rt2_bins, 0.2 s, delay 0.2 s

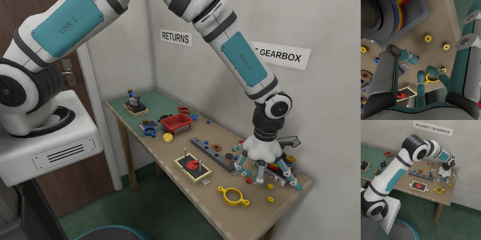R 548 -313 46, 0 0 -100, -100 -7 0, 26, tips 0 -21 133, 111 -36 131, 12 17 133, -12 17 132, -113 -37 129. Base. Camera 106 -549 511, 49 72 -50, 82 -57 -2

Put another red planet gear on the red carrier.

0 128 129 126 128 128 128 213 128 128 128 128 128 128 128 128 128 128 128 128 127 128 127 128 128 128
